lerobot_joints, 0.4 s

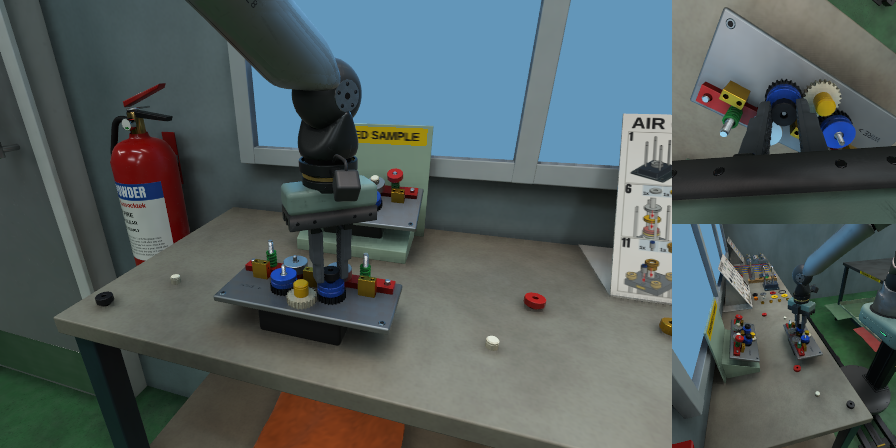R joints -41 39 -51 114 41 48 110, 504 6 92, 0 0 -100, -59 81 0, 23. Torso joints 505. Base. Camera 92 -137 345, 87 29 -39, 31 -95 -1
{"j1.pos": -40.9, "j2.pos": 38.8, "j3.pos": -51.4, "j4.pos": 113.8, "j5.pos": 41.4, "j6.pos": 47.7, "j7.pos": 109.8, "grip.pos": 20, "t1.pos": 505.0, "forward.pos": 0.0, "left.pos": 0.0, "turn_left.pos": 0.0}

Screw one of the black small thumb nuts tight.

{"j1.pos": -40.9, "j2.pos": 38.8, "j3.pos": -51.4, "j4.pos": 113.8, "j5.pos": 41.4, "j6.pos": 47.7, "j7.pos": 109.9, "grip.pos": 34, "t1.pos": 505.0, "forward.pos": 0.0, "left.pos": -0.1, "turn_left.pos": 0.0}
